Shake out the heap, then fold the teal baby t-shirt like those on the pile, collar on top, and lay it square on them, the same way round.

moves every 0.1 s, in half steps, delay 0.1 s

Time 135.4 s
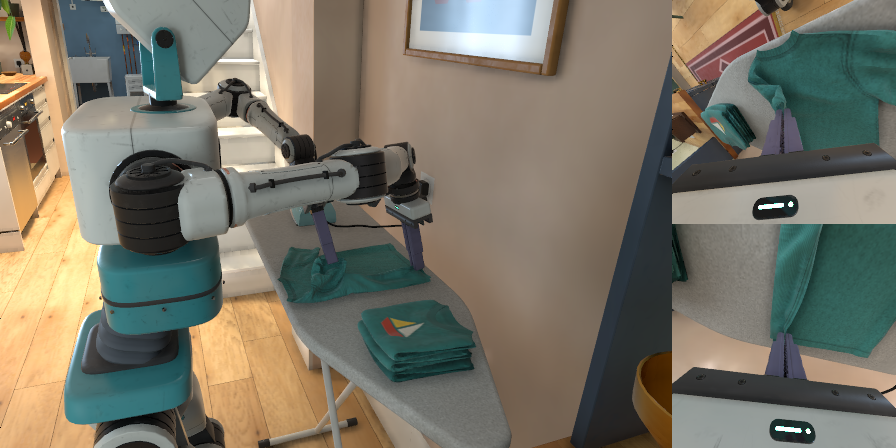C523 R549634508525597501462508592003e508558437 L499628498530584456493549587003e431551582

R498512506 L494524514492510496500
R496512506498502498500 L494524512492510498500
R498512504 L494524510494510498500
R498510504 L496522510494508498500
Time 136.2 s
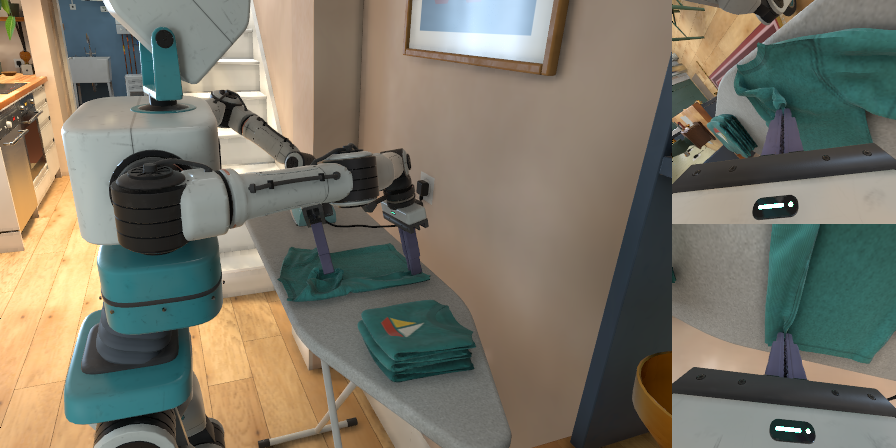C523 R549638509526597500463510593003e506560440 L498637502527580446504555583003e425558584

hold
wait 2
L500500502
R500500500 L500500504
R498498500 L500500506
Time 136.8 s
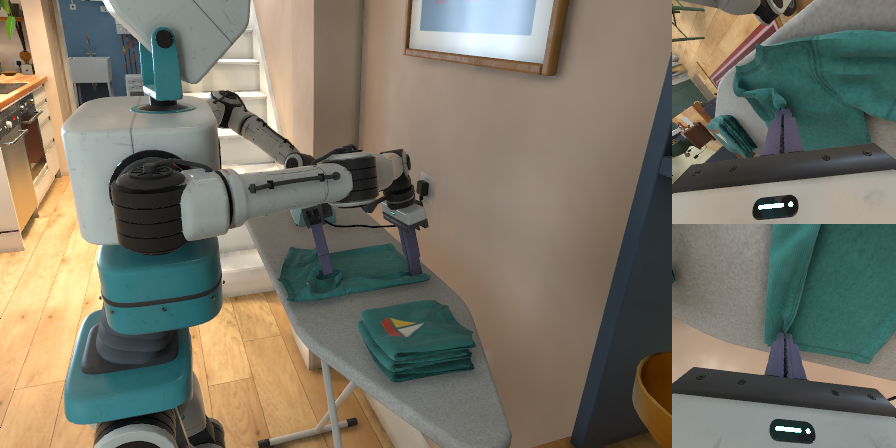C523 R549638509526597500463510593003e506560440 L498637502527580446503555583003e425558584

R498498500500500500506 L500500504498500500510
R500500502502500500500 L500498502498500500505
R498500504504498502513 L500498498500500500510
R496498506504498502500 L500496494
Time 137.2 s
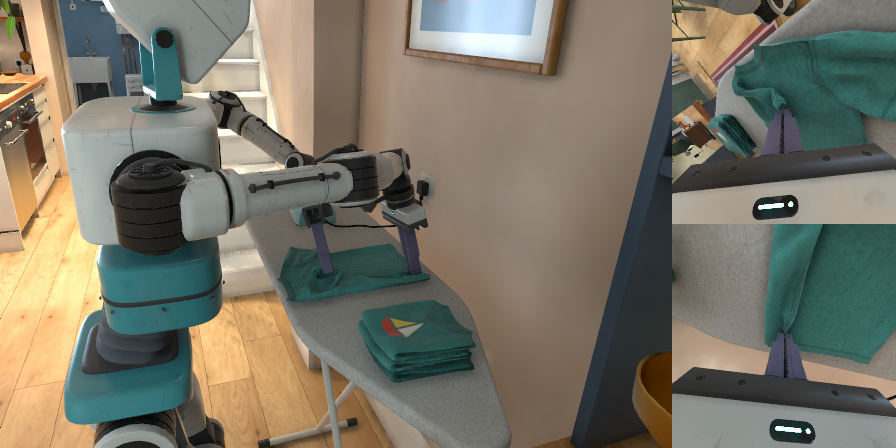C523 R548638510526597501463509593016e507560439 L498637503527579445503556583013e424558584

R496498510506498502508 L500496492500500500506
R496500510506498502500 L500496494
R496500508504498502500 L500496496
R498500504
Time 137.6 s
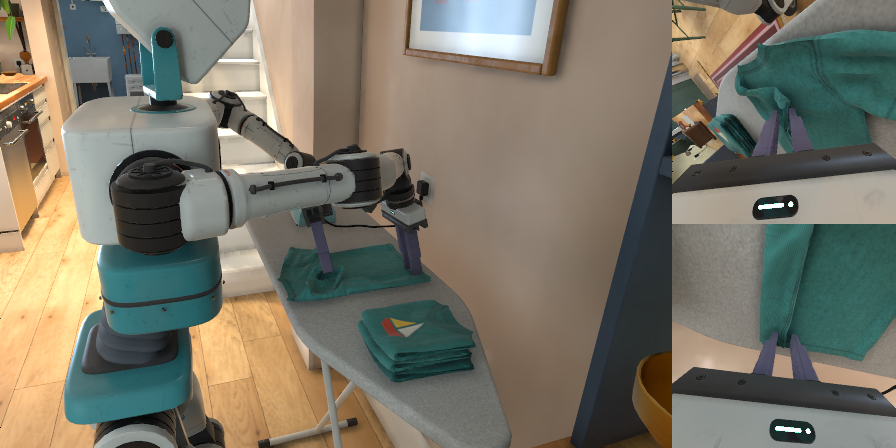C523 R548638511524597505461505592024e507560438 L498636502527579446503556583019e425558584

R500500504502500502500
R498500504 L498500500
R498500504 L498498502
R498498506502498500500 L498496504
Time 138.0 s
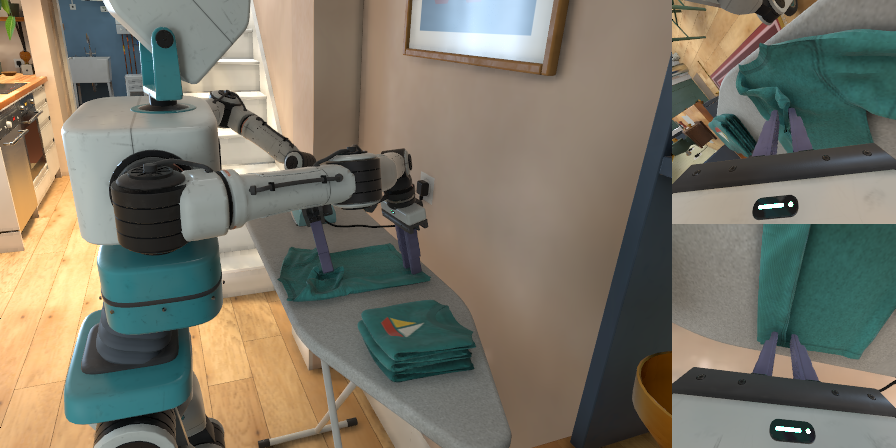C523 R547638512523597507461503592024e507560438 L497635502527579446503556583019e424558584

R496498506504498502500 L496492506
R498496506506500502500 L496490508
R498496506506500502500 L496490510
R498494506506498502500 L494488512
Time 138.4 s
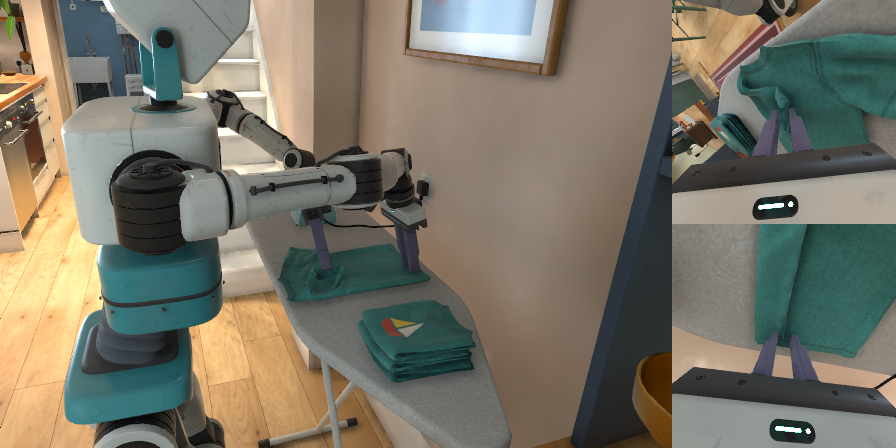C523 R547637514522597510461499592024e508560436 L497633503527579446503556583019e422557584

R498494504504498502500 L494488512
R500492500504498502500 L494488510
R500488498504500502503 L494488512500500500503
R498482496502500502500 L494484514502500502500
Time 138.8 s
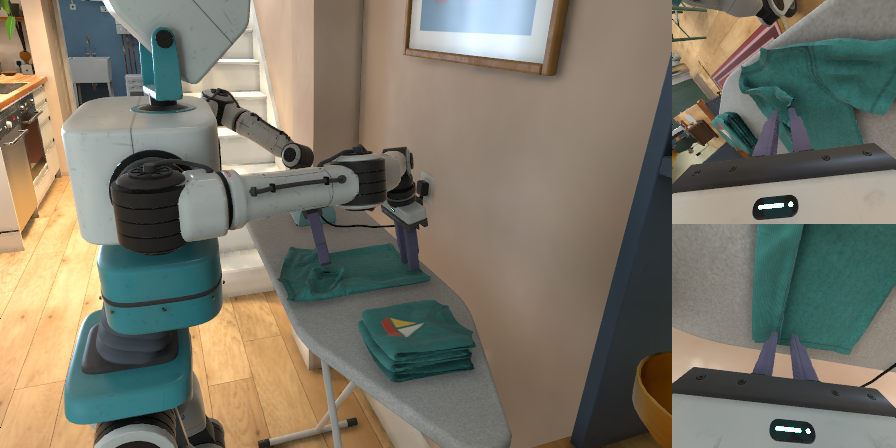C523 R547635514521597514460495591024e510559434 L495631506527579445503556583019e418557585

R496478494502500502505 L495482516504498502505
R496474494502498502500 L495480520508496504500e490484500
R496470492502498502500 L495476522512494506500e494478500
R496466492502500502500 L495472524514492506500e494478500
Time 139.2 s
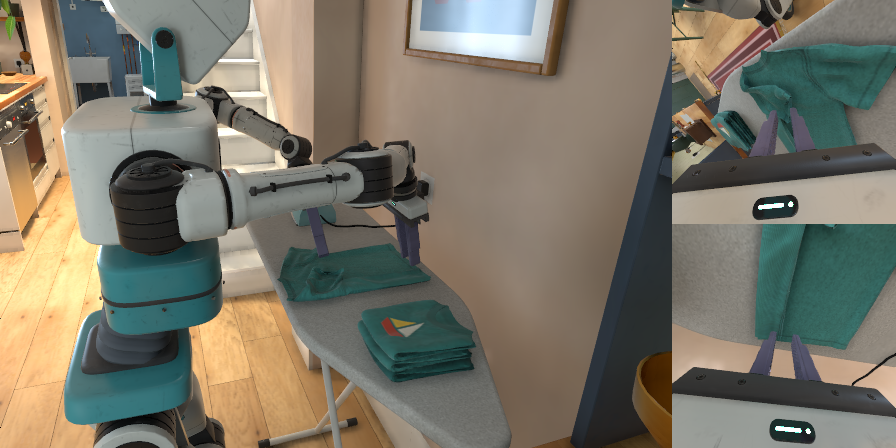C523 R546630513519597515459494591029e512556430 L494627510527582450500552585024e416554585

R496464492502500500503 L495472526516490505505
R496466492502500500500 L495472526516490507500
R496468490502500502500 L495470526516490509500
R496468490502498502500 L495472524518490507500
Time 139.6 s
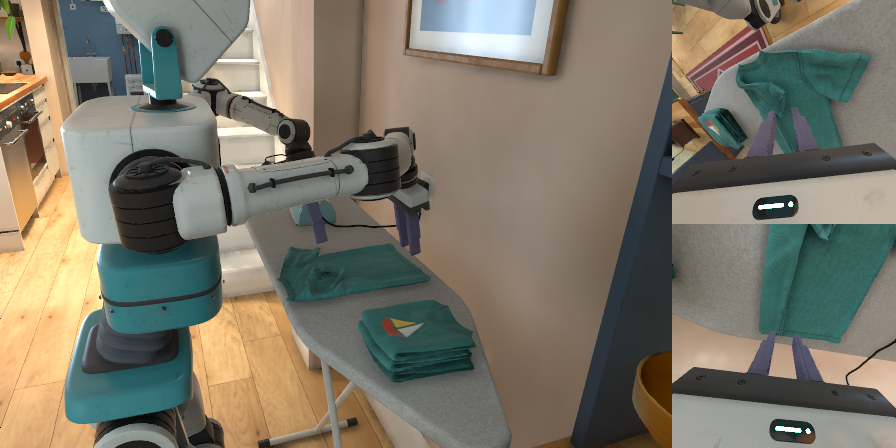C523 R545623511519597517459492591032e514551427 L493620515526589462491541591029e415549585

R496470492502498502503 L495474522516492507505
R496474494 L497478520514492508500
R498480494 L499482518512492506500
R498486496 L498486512510496504500
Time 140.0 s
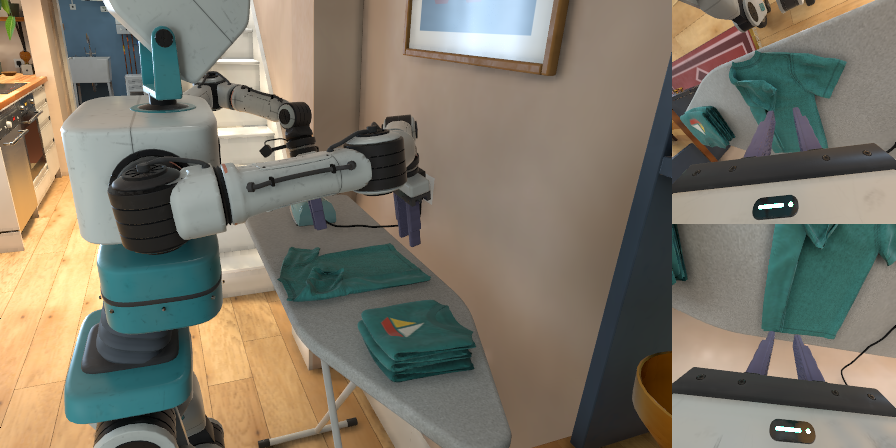C523 R544616510518597519458490590035e515548424 L492615520523594475483530594034e418545584

R498490498 L496492506506498502500
hold
R500500500502500500500 L500500502500500500503
hold
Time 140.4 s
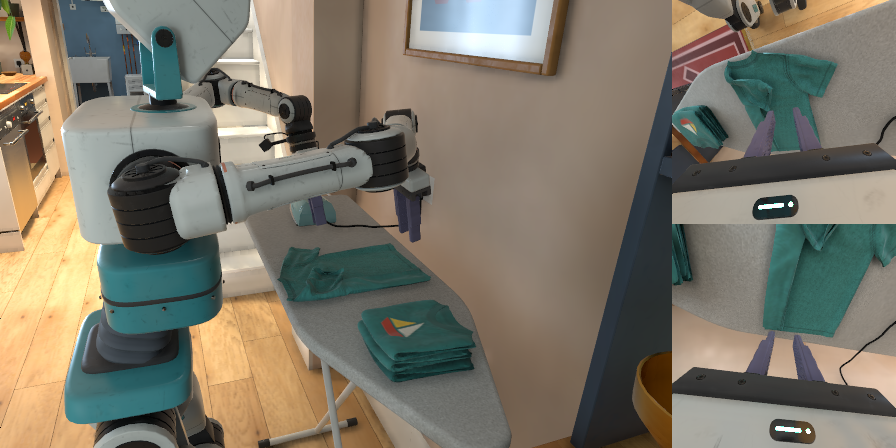C523 R544615509518597519458490590035e515548423 L492613522523595479481526595034e418544584

hold
R500500500
hold
hold
B501500504
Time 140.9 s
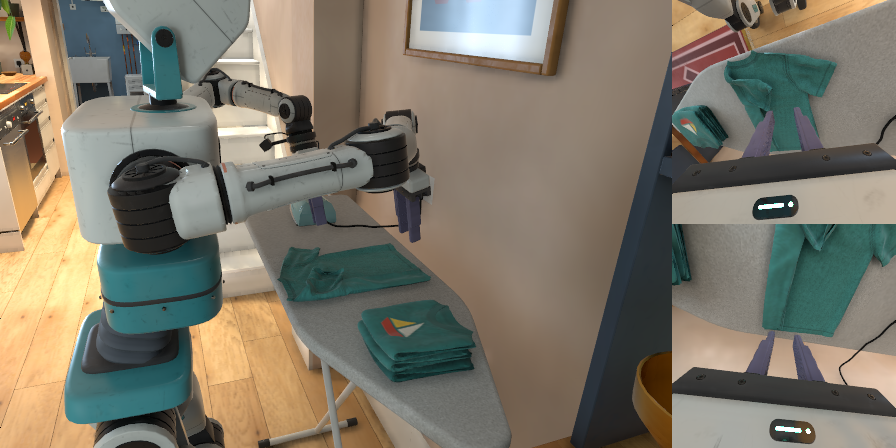C523 R544615509518596519458490590035e515548423 L492613522523595478481526595037e418545584

B502500516
L500500500 B504500532
R498500502 L498500502 B506500547
R498500504 L498500502500498500500 B507500558
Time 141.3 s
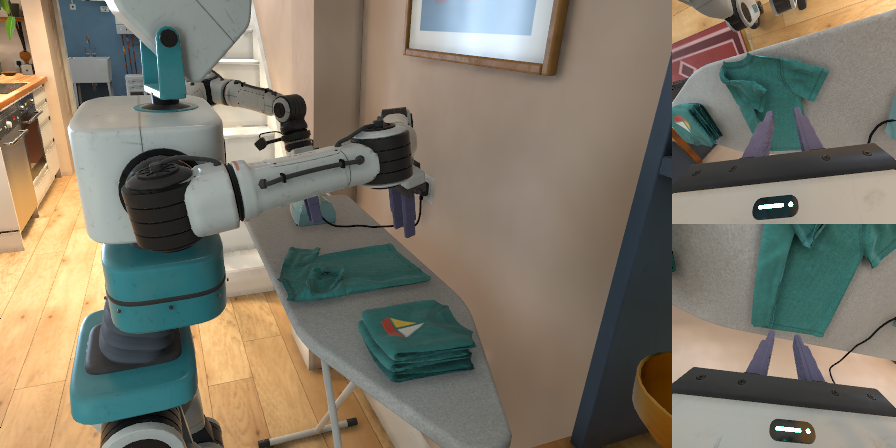C523 R539615521516596521450490586035e518548432 L486613529524595481473526593037e408545584

B508501565
B509501566
B508500563
L500500500 B507500555
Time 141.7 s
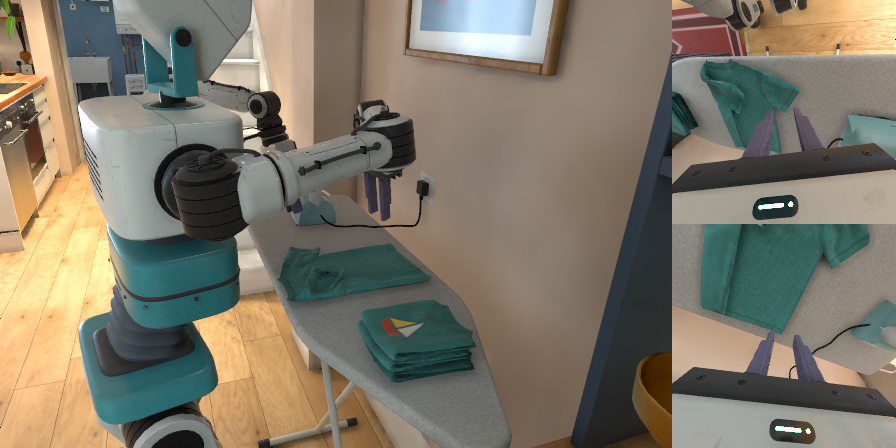C523 R523615549511597524433490573035e522548455 L470613545528595487452526584037e384545582

B505500543
B504500527
R502500498500500500500 L502500500 B502500511
L504500498
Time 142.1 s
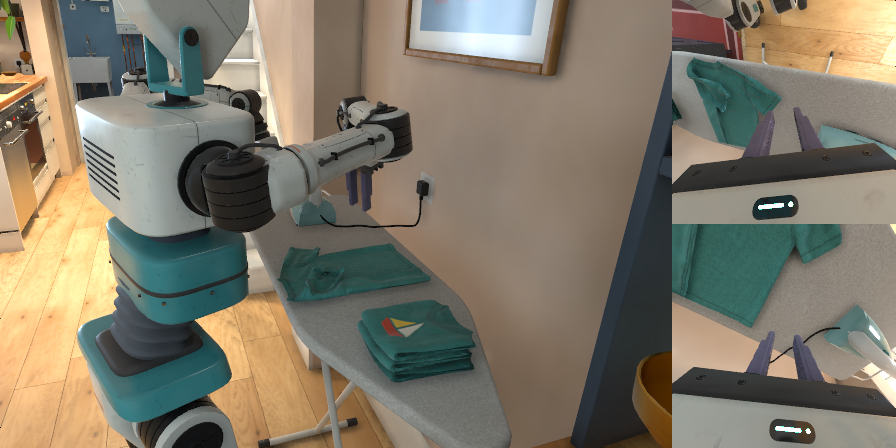C523 R517615557510597524428490568035e522548466 L464613549529595489447526580037e373545579

R502500498
L500500500500502500500
R500500500
L500500500
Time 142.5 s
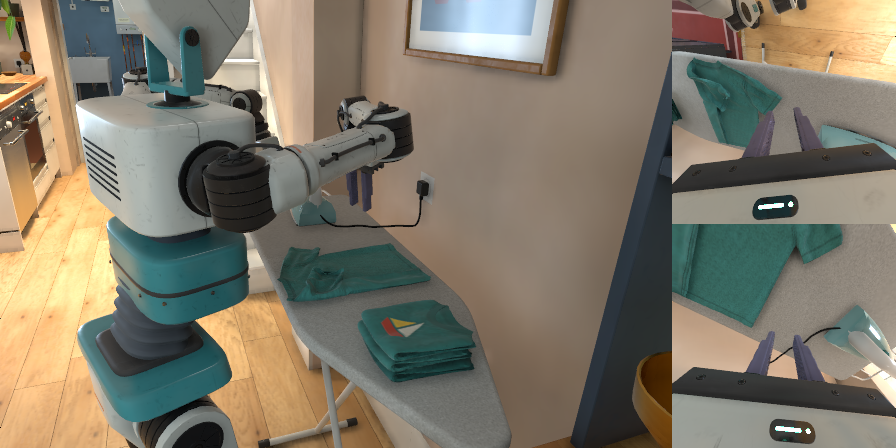C523 R518615556510597524428490569035e523548466 L465613549529595488448526581037e374545579

hold
hold
R502502500500502500500 L502502500500502500500
R504504498500504498500 L504504498502506500500
R510506496500506498500 L508506496504510502500
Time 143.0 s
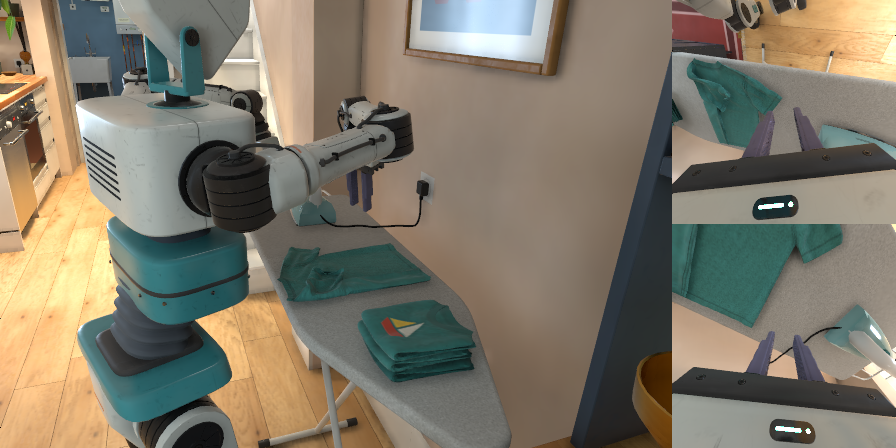C523 R518615556510596524429490570035e523548465 L465614549529595488449526582037e374545579

R514506494500508498500 L512508494506514504500
R516510491498510498500 L516512491508518504500
R518514491498512496500 L518514489508522504500
R520516489498514494500 L520516489508524504500
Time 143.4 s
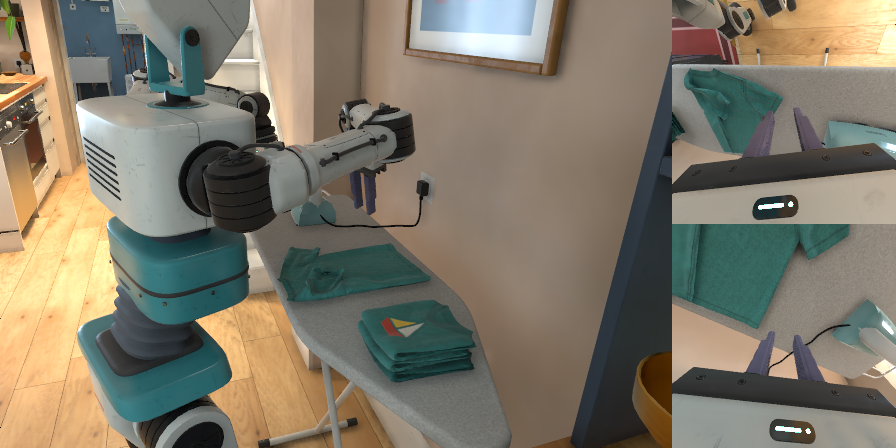C523 R522618554515596522435493576035e523548465 L469617546524597490462519591037e382543580

R522516489498516496500 L522518489510526504500
R524516489498518496500 L522518487510526504500
R524518487498518494500 L524520487510528504500
R522520487498516494500 L524520489510528504500
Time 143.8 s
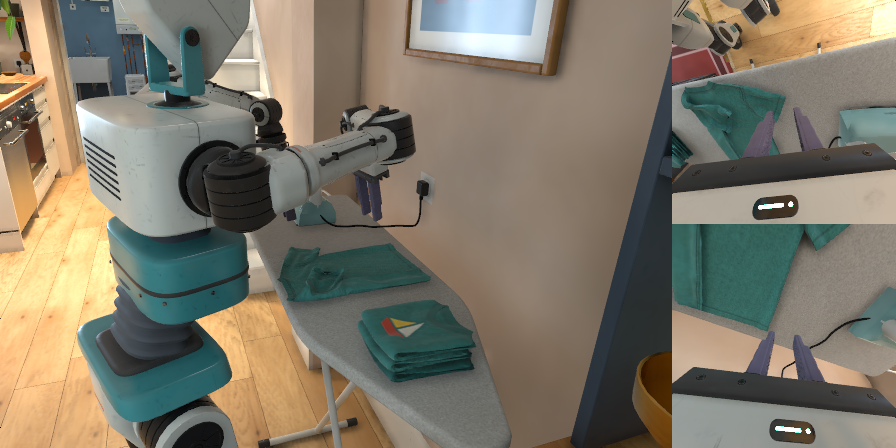C523 R526621552521596519444496583035e523549465 L473620544520598493479511597037e393542581

R524520489498516496500 L522522487510528504500e546492496
R524520491498516496500 L520522487510526504500
R520518491500514496500 L518520489510524504500
R516518491500512496500 L516520491508522502500
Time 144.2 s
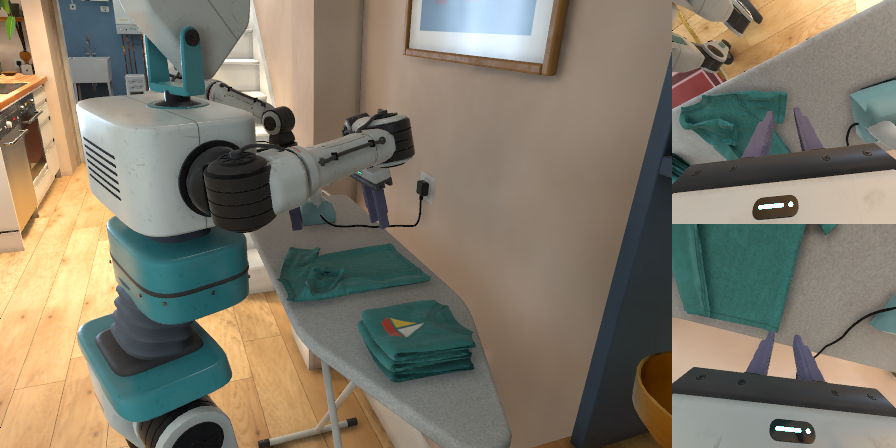C523 R531625550526596515454498589035e523551466 L478625541515599497499503600037e404541580

R516518491498510496500 L514520494506518502500
R510518496498508498500 L510518496504514502500
R506516498500506498500 L506518498502512500500
R504516498 L502518498500508500500
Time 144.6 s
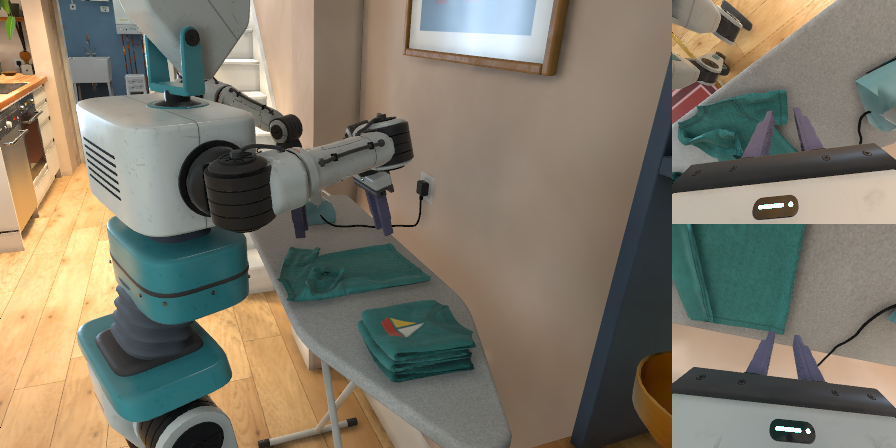C523 R534629548528595512460500592035e522552466 L480629540514599498511500599037e408543579

R502516500500502500500 L500518500500506500500
R504518500 L500518500500506500500
R502518500500502500500 L500518500500504500500
R500516500 L500518500
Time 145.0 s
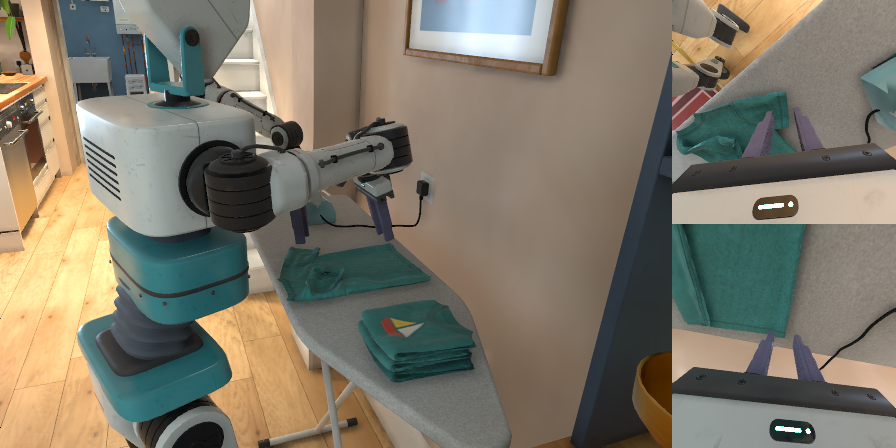C523 R534633548529595512462500592035e522555467 L480633540514599498515500599037e409545579

R500514500 L500516500500502500500
R502512500 L500512500
R502508500 L500508500500502500500
hold
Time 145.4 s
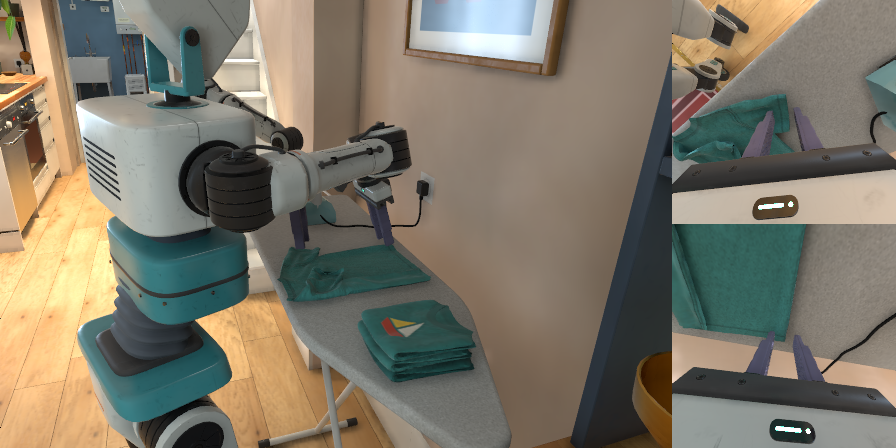C523 R535636548529595512462500592035e522556467 L480636540513599498517500599037e410547579

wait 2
R500502500 L500502500
R500506500 L500506500
R500508500 L500508500
R500510500 L500510500
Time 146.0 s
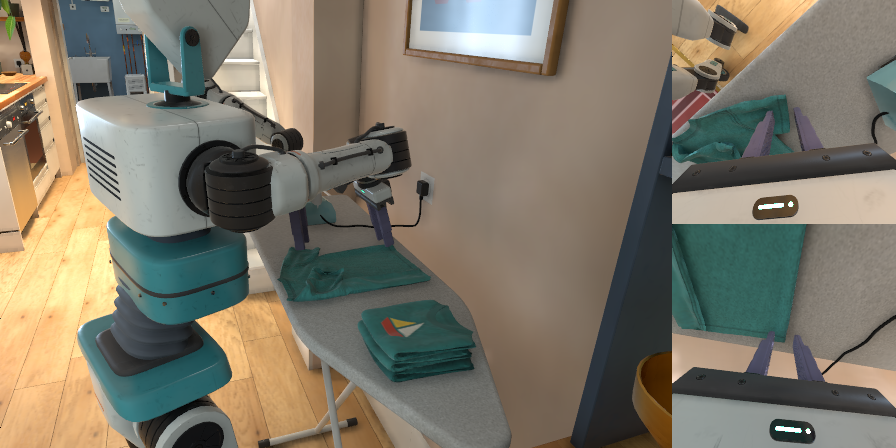C523 R535637548529595512462500592035e522557467 L480637540513599498517500599037e410547579

R500510500 L500510500
R500508498 L500508500
R502508498 L500508500
R502508500 L500510500
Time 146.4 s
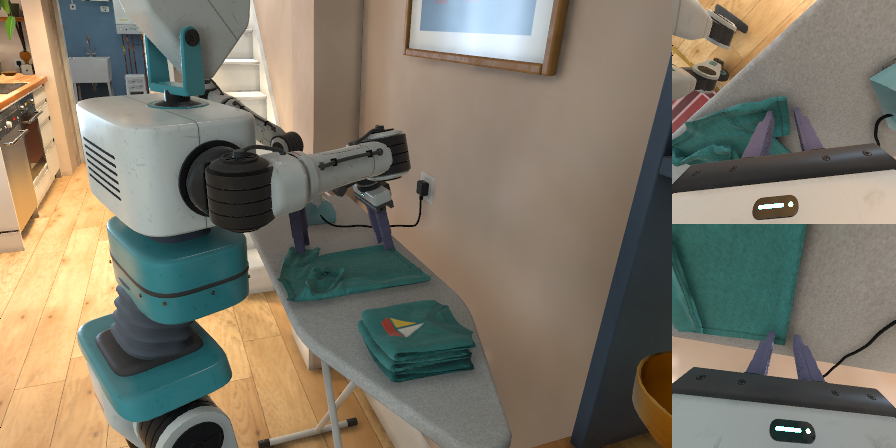C523 R535639548529595512462500592035e522558467 L480639540513599497517500599037e410548579

R500506500 L500508500
R498504500
hold
hold
